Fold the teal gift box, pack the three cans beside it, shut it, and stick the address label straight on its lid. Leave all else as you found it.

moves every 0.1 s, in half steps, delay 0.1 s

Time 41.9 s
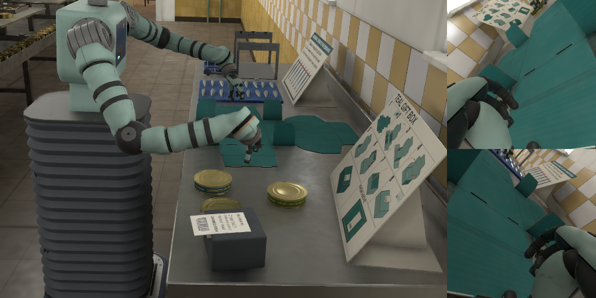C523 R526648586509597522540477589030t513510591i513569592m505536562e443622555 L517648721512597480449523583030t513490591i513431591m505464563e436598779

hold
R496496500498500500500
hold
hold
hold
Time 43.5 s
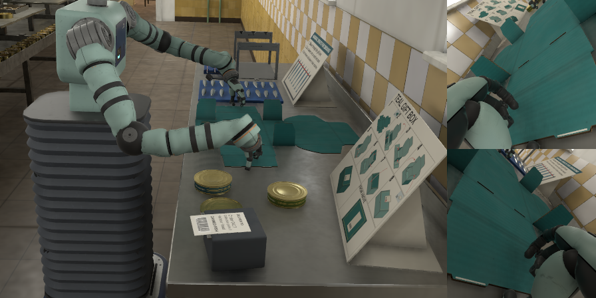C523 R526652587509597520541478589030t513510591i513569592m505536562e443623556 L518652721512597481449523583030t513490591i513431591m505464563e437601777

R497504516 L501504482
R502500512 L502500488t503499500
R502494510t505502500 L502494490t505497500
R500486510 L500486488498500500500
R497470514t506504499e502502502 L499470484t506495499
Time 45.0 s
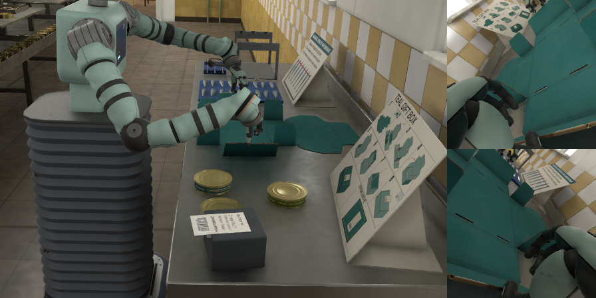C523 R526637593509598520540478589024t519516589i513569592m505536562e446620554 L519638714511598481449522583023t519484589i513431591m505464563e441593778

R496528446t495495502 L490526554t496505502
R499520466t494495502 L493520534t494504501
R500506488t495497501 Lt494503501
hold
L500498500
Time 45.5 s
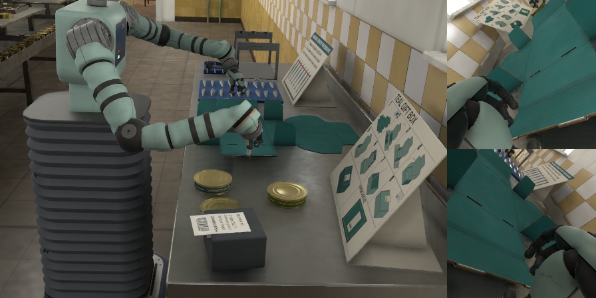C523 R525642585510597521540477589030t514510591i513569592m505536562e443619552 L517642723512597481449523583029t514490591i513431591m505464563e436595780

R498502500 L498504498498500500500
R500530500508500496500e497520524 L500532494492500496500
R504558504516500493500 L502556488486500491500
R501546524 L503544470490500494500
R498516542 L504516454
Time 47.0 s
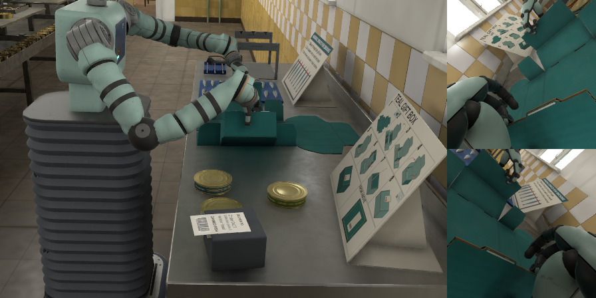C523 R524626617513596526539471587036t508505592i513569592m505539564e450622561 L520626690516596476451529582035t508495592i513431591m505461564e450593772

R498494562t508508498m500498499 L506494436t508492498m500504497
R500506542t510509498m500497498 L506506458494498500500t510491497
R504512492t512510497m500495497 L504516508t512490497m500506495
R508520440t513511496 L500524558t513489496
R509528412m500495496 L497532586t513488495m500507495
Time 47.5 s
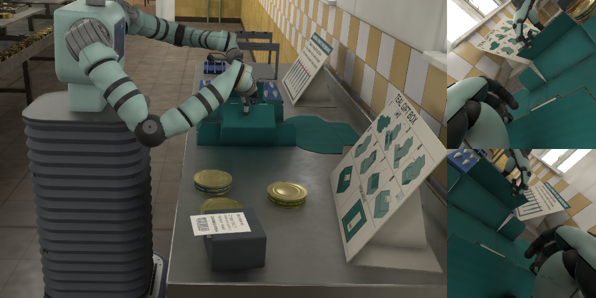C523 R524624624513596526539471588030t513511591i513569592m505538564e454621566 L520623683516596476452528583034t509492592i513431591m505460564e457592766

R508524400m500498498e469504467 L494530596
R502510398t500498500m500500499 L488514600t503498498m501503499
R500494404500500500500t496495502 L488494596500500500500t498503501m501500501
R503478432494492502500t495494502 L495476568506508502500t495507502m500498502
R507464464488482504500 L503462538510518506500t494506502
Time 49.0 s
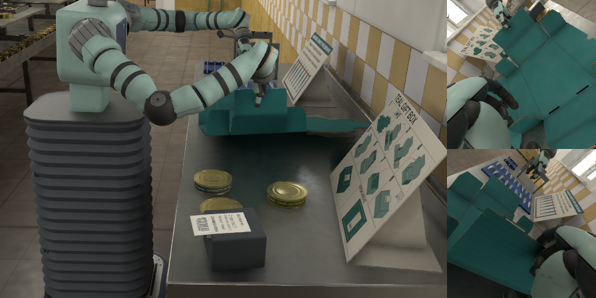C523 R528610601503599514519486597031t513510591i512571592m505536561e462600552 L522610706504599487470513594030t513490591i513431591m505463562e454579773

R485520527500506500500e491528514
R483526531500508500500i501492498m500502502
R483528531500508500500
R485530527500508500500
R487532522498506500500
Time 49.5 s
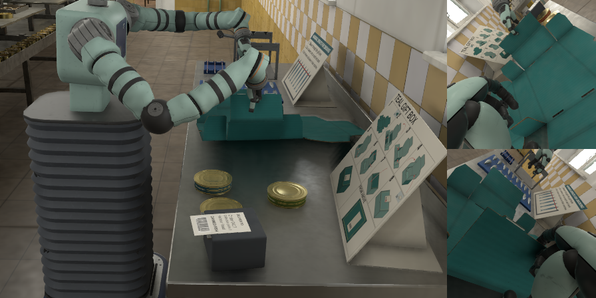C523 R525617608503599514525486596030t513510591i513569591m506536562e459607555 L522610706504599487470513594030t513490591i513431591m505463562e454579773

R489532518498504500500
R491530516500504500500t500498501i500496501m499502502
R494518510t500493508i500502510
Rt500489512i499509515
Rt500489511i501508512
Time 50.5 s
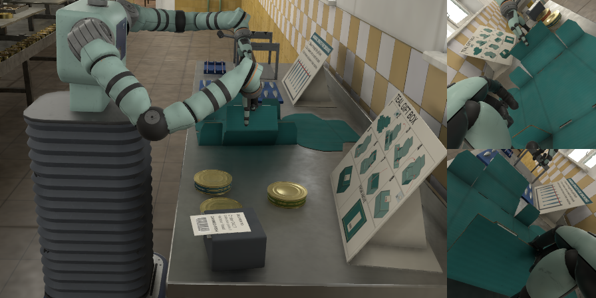C523 R523624612504599513529486595050t513496605i514580606m505537563e456612557 L522610706504599487470514594030t513490591i513431591m505463562e454579773

R503448470500494500500i499496501m500501501e516468489 L498496500500502500500
R507438464500490500500i498497501e522460489
R512434460500486500500i499500500 L498498500500500500500
R513436462500484500500i499504499m500499499
R507458476500490500500i500506498
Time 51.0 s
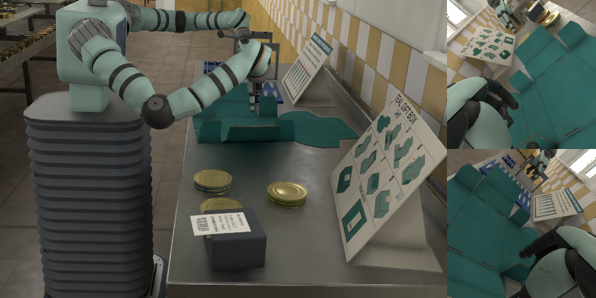C523 R525610604503599513522486597049t512496605i513577607m505538564e460602552 L522610706504599487470514595030t513490591i513431591m505463562e455579773

R500486492500496500500
hold
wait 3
Lt500501501i500498501m500500501
Lt501508507i500489504m500498511
Lt502520509i501474503m498477529
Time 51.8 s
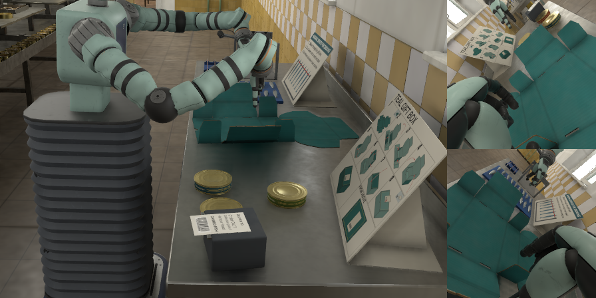C523 R526605601502599514517486598050t512496605i513579607m505537563e462598551 L522610706504599487470514595031t513491591i513430592m505463563e454579773

Lt501530504i504467499m498445532
Lt499533491i505472494m499433516
Li504484494m500452500
Lt499513491m501477494
Lm500490496
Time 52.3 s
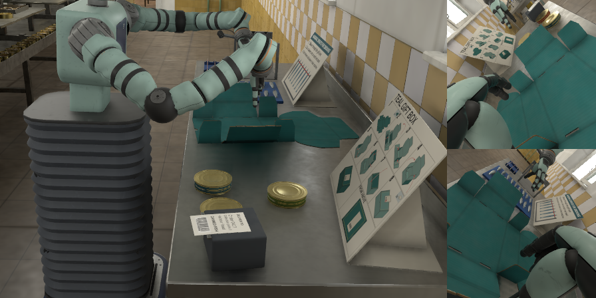C523 R526605601502599514517486598050t512496605i513579607m505537563e462598551 L522610706504599487470514595080t513527593i518391590m503397594e455579773

hold
Rt500499499i500505498 Lm500497498
Rt500493498i501513495m500503509
Rt500483493i503520491m498523529
Rt499478489i504527485m498555532
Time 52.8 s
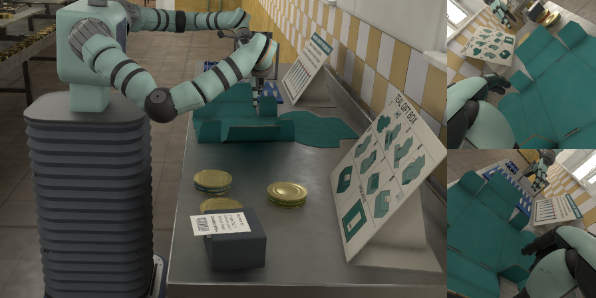C523 R526605601502599514517486598057t512492604i513585605m505538569e462598551 L522610706504599487470514595080t513532589i518390590m503389591e454579773

Rt499480487i504521487m499567517
Rt500489491i503514490m500548500
Rt501495495i501508493m501523494
Rt501498497i501506493m500510495
hold
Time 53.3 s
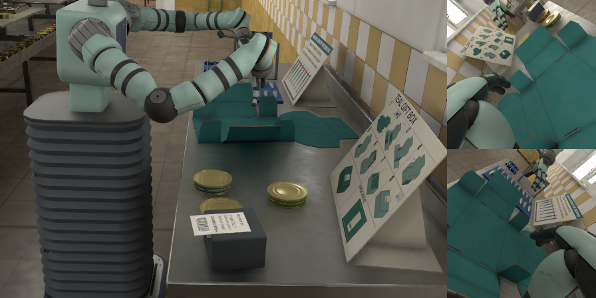C523 R526605601502599514517486598081t512470590i517609593m503606593e462598551 L522610706504599487470514595080t513532589i518390590m503389591e454579773

hold
R474496497t500504504i500483511m500495504 L501492466t500495504i500505504m500505504
R448500498498500498500t500510508i500486510m500489509 L505490430500502500500t500490508i500510508m500511508
R437514516496492494500t500511509i500487509m500489509 L499498410508510502500t500489509i500511509m500512509
R432528541494484490500t500509506i500489506m500488508 L494512402514518503500t500492506i500511508m500512508
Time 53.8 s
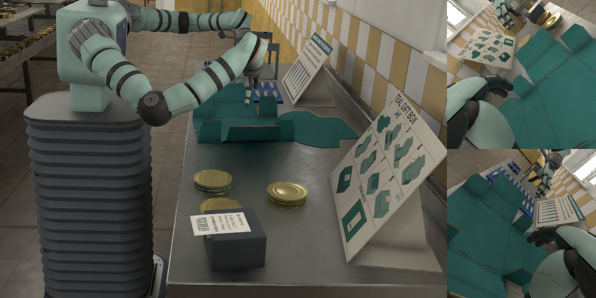C523 R519606601504599512516487598081t513475594i518599598m503603597e458599548 L522610696503599488472512595080t513525594i518397595m503396596e458579769

R432534553490482488500i500489506m500487507e478542509 L494524402514520503500t500495503i500512507m500512507
R432536557490480488500t500504502i500489505m500487505e481544515 L494534408512518502500t500496502i500513506m500512505
R432536559490480488500t500505503i500489502m500488502e481540515 L497550420508512500500t500495503i500511504m500511503
R430536559492480488500t500507504i500490501m500489501e481538517 L501564430504506500500t500494504i500503502m500504501
R432538555492482488500t500507504i500489500m500488500e481538519 L502576444502502498500t500492503i500502501m500503500
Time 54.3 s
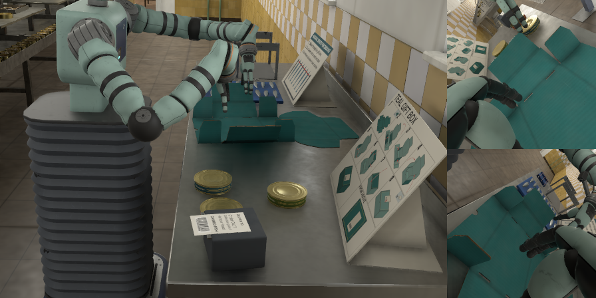C523 R502617616515599505498495600081t513485601i518582606m503584605e452610550 L522621671499600499487501599080t513516601i518414605m503414605e472582751

R440546548492484490500t500509503i500489500m500488500e479542523 L502586460t500492503i500502500
R461562533496490494500t500512502i500489500m500488500e469550527 L501594478t500492502
R483572515498496498500t500511501i500489500m500488500e459552526 L498594490t500494502i500503501m500501500
R494568506t500513500i500488500m500488500e461544525 L498582498t500499500i500501500
R496556504500498500500t500511500i500488500m500488500 L498562502t500499500i500501500
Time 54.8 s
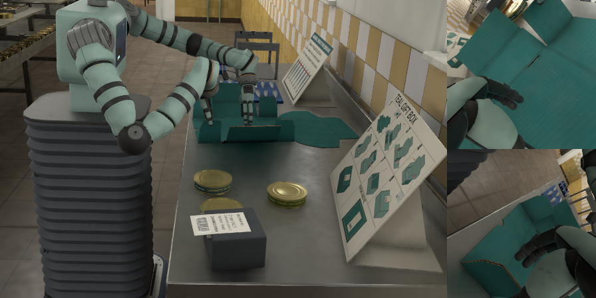C523 R491633625521598502488500599053t513500605i518565606m503565605e443623556 L522646663499600500488500599076t513505605i518417606m503416605e473596740

R496530502t500511500i500494500m500495500 L498532502i500499500
R498506500t500511500i500495500m500495500 L496514504
Rt500511500m500496500 L498514504i500499500
Rt500505500i500495500m500495500
R502498502t500505500i500493500m500494500 Lm501500502
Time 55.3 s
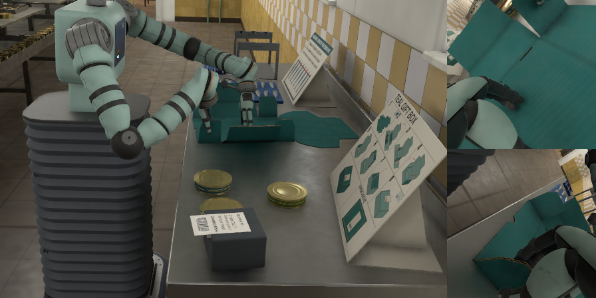C523 R491639625521598503487500599025t513517605i518554606m503555605e439627558 L522650662501600499487501599077t512506604i518417606m503417604e472600738

Rt500505500i500493500m500494500 Li500499499m501499502
Rt500506500i500493500m500494500 Lt501498500
Rt500506500i500493500m500494500 Lm501499502
Rt500506500m500494500 Lt501497500
Rt500506499i500496499m500495499 Lt501497501
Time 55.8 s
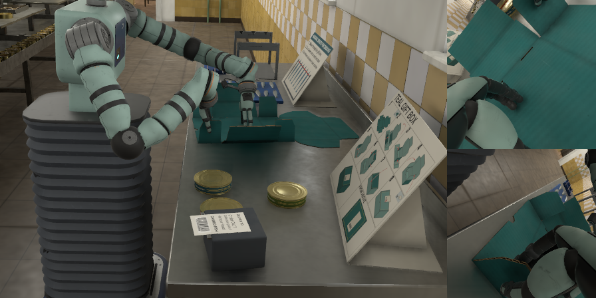C523 R491639625521598503487500599009t513524605i518544606m503546606e439627558 L522650663501600498487502599077t513506604i518416605m503416605e471600739

Rt500506500
Rt500506500
Rt500502500i500498500 Li500501501m500499502
Rt501507497i499494498m500498499
Rt501512495i498490496m501496498 Lt500497501
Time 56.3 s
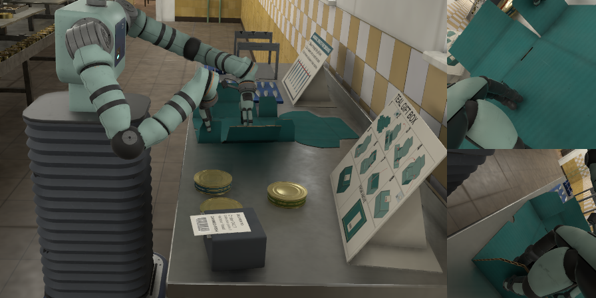C523 R491639625521598503487500599001t513529605i518542606m503542605e439627558 L522650663501600498487502599077t513506604i518416605m503416605e471600739

Rt501514495i499490496m501495498
Rt501515495i499489495m500494498 Lt501497501
hold
Ri498490496
R504496500500500502500m501496498
R514490505500500506500
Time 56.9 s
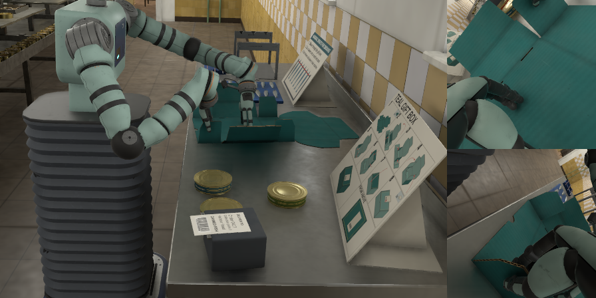C523 R491639625521598503487500599000t513529604i520540605m503540605e439627558 L522650663501600498487502599076t513505605i518417606m503416605e471600739

R528486507498500510500
R542484506497500514500 Lt501497500
R550486506497500516500 Lt501497500
R556492506497500516500e553474526
R558502506497500516500 Lm503500501
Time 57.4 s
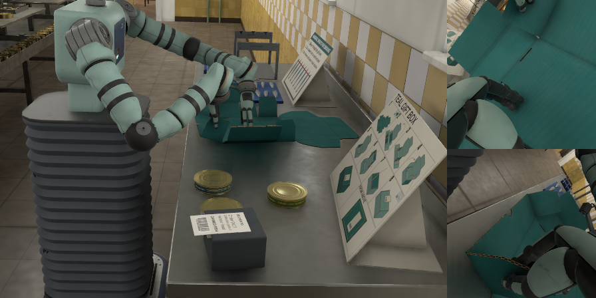C523 R497636627512599501487500599000t515529605i522539605m504540605e450620560 L522650663501600498487502599076t512505605i518417606m502416605e471600739

R558512506497500516500
R556520506497500514500
R552530506497500514500
R538528503498500512500t499508498i496494498m500498499
R518518501498500506500t501500500i501500500m500501500 Lt501497501
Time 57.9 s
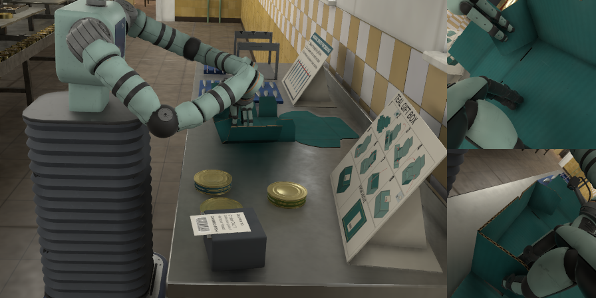C523 R513639629494600499487500599000t516529605i522539605m504540605e462614569 L522650663501600498487502599076t513505604i518417606m503416605e471600739

R508506498t500499500i501501500
R510496498t500499500i501502501m500502500
R526490501502500492500t499499499m500503500 Lm502501502
R550490506503500480500t499498499i501504501m500504500
R566492509503500472500t498493499i501516501m500512500
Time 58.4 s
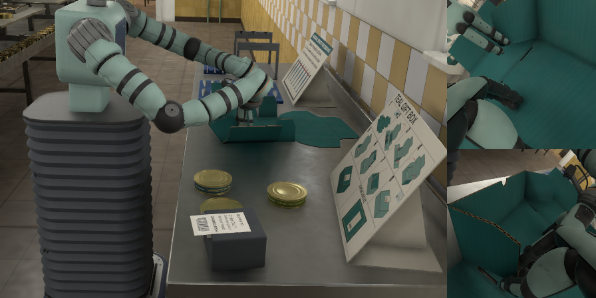C523 R518640629493600499487500599003t516526605i522540605m504542605e465612572 L522650663501600498487502599076t513505604i518417606m503416605e471600739

R570490509503500468500t498489500i499518501m500515501 Lm502501501
R570492509503500468500t498493500i497514499
R570492509505500468500t498498500m500507500e513496535
R568492509505500468500t499502500i497502499m500502500e513494535
R568492509503500472500t499503500
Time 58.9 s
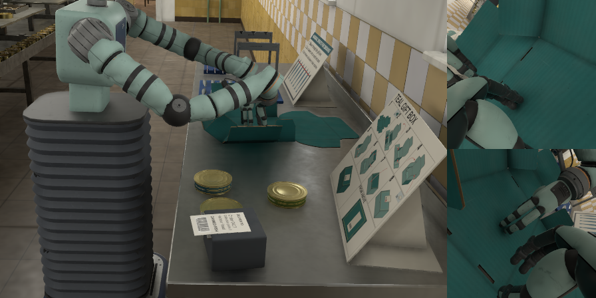C523 R538639631520598503487500599028t513517604i520557605m504557605e470610581 L522650663501600498487502599076t513505604i518417606m504416605e471600739

R566492509501500478500t500503500
R560494508500502488500t500507499i499497499m500498499 Lt500497500
R542496506t500502500i499499500m500498500
Rt500501500m500499500 Lt500497501
Rt500506499i500497500m500498500 Lm502502501
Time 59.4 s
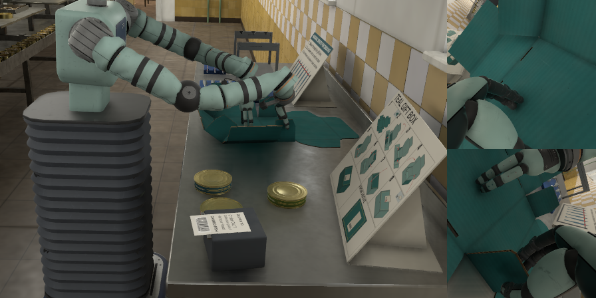C523 R555637633534594504487500599021t513523604i518556604m504557605e476602590 L522650663501600498487502599076t513505604i518417606m504416605e471600739

R500498498t500501500i500498500 Lt499497501
Rt500502500i500499500
Rt500499501i500500501m500498501
Rt500502501i500497501m500496501
Rt500503500i500496500m500495500 Lm502502502
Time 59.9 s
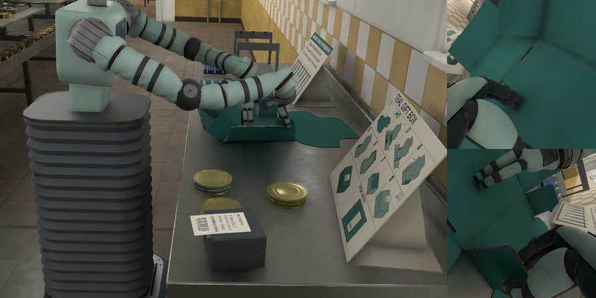C523 R555637633534594504487500599017t513525604i517555605m504554606e476602590 L522650663501600499487502599076t513505605i518417606m504416605e471600739

Rt500505500i500494500m500494500
Rt500505500i500494500m500494500
Rt500504500i500494500m500494500
Rt500505500i500494500m500494500 Lt499497500
Rt500505500i500494500
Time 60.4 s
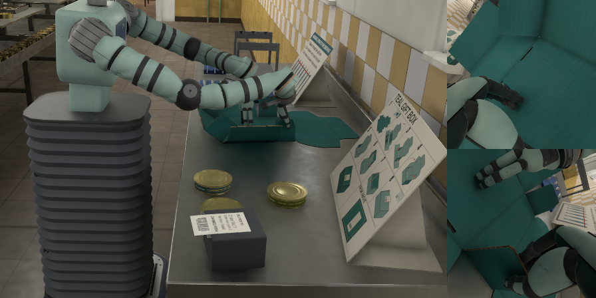C523 R555637633534594504487500599003t513531605i517547606m504545606e476602590 L522650663501600498487502599076t513505605i518417606m504416605e471600739

Rt500503499i500497499m500498499
Rt501508496i500495497m500497497
Rt501514494i499493496m500495496
Rt501516493i499494496
hold
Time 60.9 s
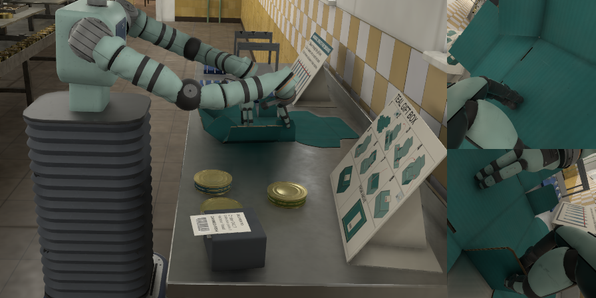C523 R555637633534594504487500599000t513531604i517542605m504543605e476602590 L522650663501600498487502599076t513505604i518417606m504416605e471600739

Ri500493496m500497499 Lm502503502
Rt502514495m500496498
Lm502503501
R494494500
R484488499500500502500
R470484499500500504500
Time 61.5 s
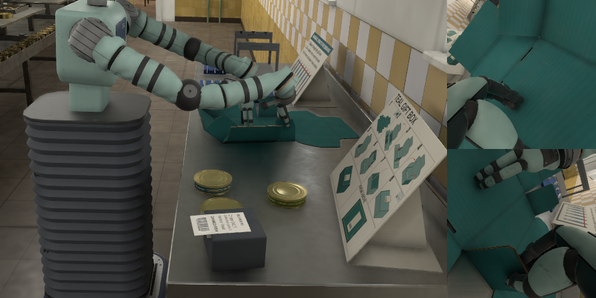C523 R555637634534594504487500599000t513533604i518544605m503544605e476602590 L522650663501600498487502599076t513505604i518417606m504416605e471600739

R458484496500500506500 Lt498496501
R450488492500500506500 Lm501503502
R446492492500500506500
R446502492500500506500 Lt498496501
R448512492500498508500 Lm499504502
